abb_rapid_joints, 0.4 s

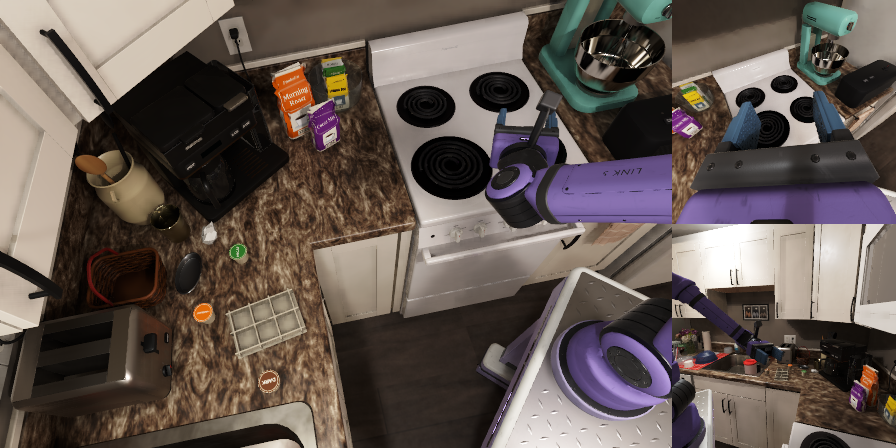R joints 26 -9 23 144 -94 66 -53, 578 -255 403, 27 -95 -18, -95 -30 13, 66. Camera 522 328 950, 35 -37 -86, -82 -57 -8
MoveAbsJ [26.3,-8.8,22.8,143.5,-94.3,66.4,-52.6], vmax, fine, tool0;
g_MoveTo 66.0;

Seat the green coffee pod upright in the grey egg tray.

MoveAbsJ [21.5,-0.3,26.7,139.9,-96.9,62.2,-52.8], vmax, fine, tool0;
